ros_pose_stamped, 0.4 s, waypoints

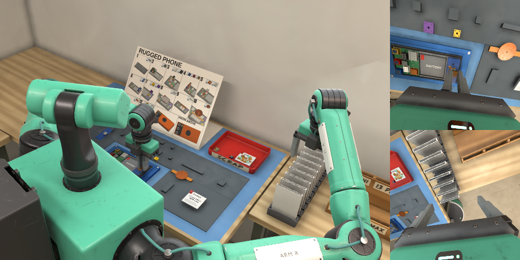R 648 -246 237, 0 0 -100, 0 -100 0, 110. L 416 249 41, -1 0 -100, 18 -98 0, 12. Base. Camera -246 -593 996, 59 54 -60, 70 -72 5
right_pose: {position: {x: 0.6478, y: -0.2462, z: 0.2373}, orientation: {x: 1.000, y: 0.000, z: -0.001, w: 0.000}}
right_gripper: {position: 0.1100}
left_pose: {position: {x: 0.4160, y: 0.2492, z: 0.0410}, orientation: {x: -0.996, y: -0.092, z: 0.003, w: 0.002}}
left_gripper: {position: 0.0122}
base: {forward: 0.0000, left: 0.0000, turn_left: 0.000}

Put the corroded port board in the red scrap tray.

right_pose: {position: {x: 0.6479, y: -0.2464, z: 0.2376}, orientation: {x: 1.000, y: 0.000, z: 0.000, w: 0.000}}
left_pose: {position: {x: 0.4300, y: 0.2419, z: 0.0660}, orientation: {x: -0.996, y: -0.091, z: 0.002, w: 0.003}}
left_gripper: {position: 0.0084}
base: {forward: -0.0005, left: -0.0001, turn_left: 0.000}
